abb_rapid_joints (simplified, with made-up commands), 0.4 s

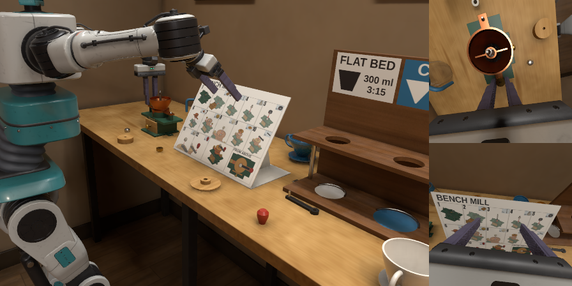R joints 109 61 -104 123 -123 70 73, 556 -261 253, 71 -4 -71, -5 -100 0, 114. L joints 89 36 -92 71 -90 87 -62, 571 257 118, 0 1 -100, -99 11 0, 25. Torso joints 373. Base. Camera -198 -1109 492, 61 72 -34, 77 -64 3
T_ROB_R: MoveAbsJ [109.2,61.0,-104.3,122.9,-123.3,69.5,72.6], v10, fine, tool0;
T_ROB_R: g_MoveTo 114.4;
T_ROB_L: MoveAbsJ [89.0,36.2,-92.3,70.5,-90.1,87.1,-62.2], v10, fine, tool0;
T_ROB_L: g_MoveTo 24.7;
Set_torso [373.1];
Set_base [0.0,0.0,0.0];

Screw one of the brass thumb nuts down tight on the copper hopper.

T_ROB_R: MoveAbsJ [109.1,61.0,-104.4,122.9,-123.5,69.5,72.6], v10, fine, tool0;
T_ROB_L: MoveAbsJ [89.6,36.0,-93.7,70.2,-88.7,86.2,-116.2], v20, fine, tool0;
T_ROB_L: g_MoveTo 0.0;
